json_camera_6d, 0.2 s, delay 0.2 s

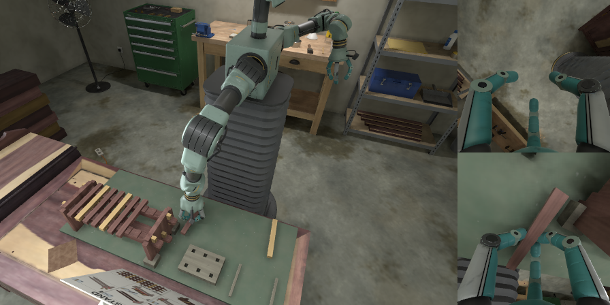R -158 271 1064, -12 71 69, -91 -36 22, 16, tips 0 -22 147, 10 9 143, -9 9 143. L 540 -367 1244, 19 82 54, -49 56 -67, 59, tips 0 37 146, 33 -19 147, -33 -19 147. Base. Camera 969, 3 -74 -67
{"right": {"position": [-0.158, 0.271, 1.064], "rotation": [-0.407, 0.600, -0.688, -0.906, -0.363, 0.219], "gripper": 0.016, "thumb": [0.000, -0.022, 0.147], "index": [0.010, 0.009, 0.143], "middle": [-0.009, 0.009, 0.143]}, "left": {"position": [0.540, -0.367, 1.244], "rotation": [0.850, 0.138, -0.508, -0.490, 0.562, -0.667], "gripper": 0.059, "thumb": [0.000, 0.037, 0.146], "index": [0.033, -0.019, 0.147], "middle": [-0.033, -0.019, 0.147]}, "base": [0.000, 0.000, 0.000]}

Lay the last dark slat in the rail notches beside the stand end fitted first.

{"right": {"position": [-0.141, 0.191, 0.995], "rotation": [-0.406, 0.601, -0.689, -0.908, -0.351, 0.228], "gripper": 0.001, "thumb": [0.000, -0.011, 0.142], "index": [0.009, 0.004, 0.141], "middle": [-0.008, 0.004, 0.141]}, "left": {"position": [0.541, -0.367, 1.244], "rotation": [0.850, 0.137, -0.509, -0.490, 0.561, -0.667], "gripper": 0.060, "thumb": [0.000, 0.038, 0.146], "index": [0.033, -0.019, 0.147], "middle": [-0.033, -0.019, 0.147]}, "base": [0.000, 0.000, 0.000]}
